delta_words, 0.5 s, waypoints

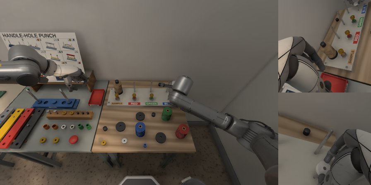R 199 578 499, -11 99 4, 34 0 94, 14, tips 16 30 122, 18 72 124, 7 47 73, -11 45 64. L -299 425 414, 0 100 0, -71 0 -71, 12, tips 16 -31 122, 18 -71 123, 7 -47 80, -11 -43 71. Base. Head 0 48. Camera 648, 0 74 67, 100 0 0

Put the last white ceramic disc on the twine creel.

R down 29 close 4t500502499i500497499m500500500r500500500 L right 0 open 1t500500500i500499501m500500499r500500499 B500500500
